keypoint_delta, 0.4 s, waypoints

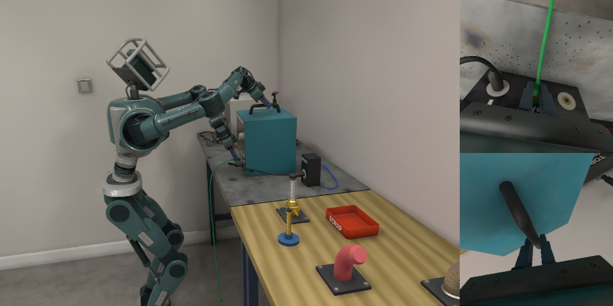R 171 294 1654, 64 71 29, -12 -29 95, 16. L 9 549 1632, 40 91 7, -15 -1 99, 13. Base. Camera 1487, -1 30 95, 100 3 0

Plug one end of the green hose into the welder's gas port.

R496509502498496513502504484 L515500503508499486504498512 B500500500
